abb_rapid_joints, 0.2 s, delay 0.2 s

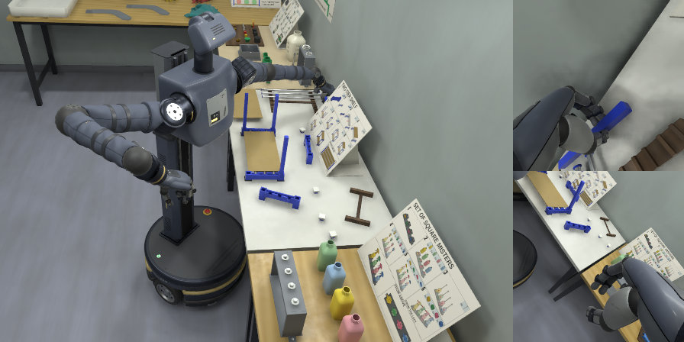R joints 45 115 -40 102 144 -81 -71, 327 -470 339, 1 0 -100, 42 91 0, 27, tips 15 26 124, 24 68 126, 6 68 125, -10 40 66, -21 39 60. L joints 153 117 -139 42 -102 41 138, 225 885 18, -14 24 -96, -87 -49 0, 11, tips 15 -36 124, 24 -61 125, 6 -61 125, -10 -40 64, -21 -39 58. Torso joints 652. Base. Camera 971 -1147 1222, -38 67 -63, 83 55 8
T_ROB_R: MoveAbsJ [45.3,115.4,-39.8,102.3,143.8,-80.7,-71.0], vmax, fine, tool0;
T_ROB_R: g_MoveTo 27.0;
T_ROB_R: Set_thumb [14.6,25.9,124.2];
T_ROB_R: Set_index [23.6,67.7,125.6];
T_ROB_R: Set_middle [5.9,68.0,125.5];
T_ROB_R: Set_ring [-9.7,40.5,66.2];
T_ROB_R: Set_little [-21.4,38.7,59.7];
T_ROB_L: MoveAbsJ [152.7,116.6,-139.5,42.1,-102.4,40.8,137.6], vmax, fine, tool0;
T_ROB_L: g_MoveTo 10.6;
T_ROB_L: Set_thumb [15.2,-35.9,124.0];
T_ROB_L: Set_index [23.5,-61.5,125.1];
T_ROB_L: Set_middle [6.4,-61.5,125.1];
T_ROB_L: Set_ring [-9.7,-40.2,63.9];
T_ROB_L: Set_little [-20.9,-39.3,57.9];
Set_torso [651.9];
Set_base [0.0,0.0,0.0];

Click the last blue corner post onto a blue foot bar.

T_ROB_R: g_MoveTo 27.3;
T_ROB_R: Set_thumb [14.8,25.9,124.2];
T_ROB_R: Set_index [23.6,68.3,125.6];
T_ROB_R: Set_ring [-9.7,40.6,66.2];
T_ROB_R: Set_little [-20.9,38.7,59.1];
T_ROB_L: MoveAbsJ [145.1,115.3,-133.3,47.1,-103.0,43.4,142.0], vmax, fine, tool0;
T_ROB_L: g_MoveTo 0.0;
T_ROB_L: Set_thumb [18.1,-61.6,113.0];
T_ROB_L: Set_index [21.8,-48.4,120.1];
T_ROB_L: Set_middle [5.5,-49.3,119.7];
T_ROB_L: Set_ring [-9.6,-40.1,59.4];
T_ROB_L: Set_little [-20.9,-39.3,54.5];
Set_base [0.3,0.0,0.0];
